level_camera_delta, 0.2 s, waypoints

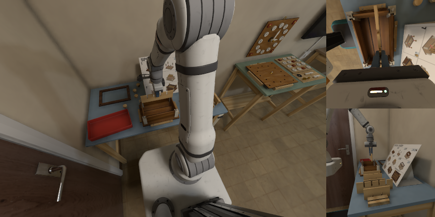R -37 567 494, 0 100 0, -25 0 97, 5. Base. Camera 738, 0 83 56, 100 0 0

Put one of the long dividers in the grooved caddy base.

R497517500500498500495
